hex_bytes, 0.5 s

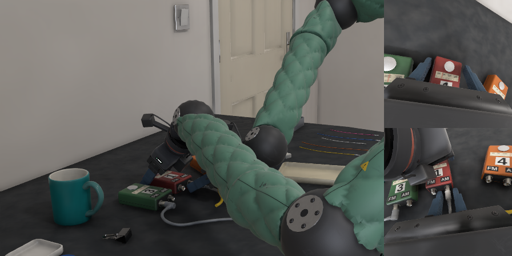R -3 399 1091, -68 54 49, 59 0 81, 25. L -98 388 1138, -45 73 52, 57 -21 79, 78. Camera 416, -1 24 97, 100 4 0

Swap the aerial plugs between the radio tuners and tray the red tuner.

7EE7F97DD7E17F880FFF97F17FA8117FF7F87FC79D
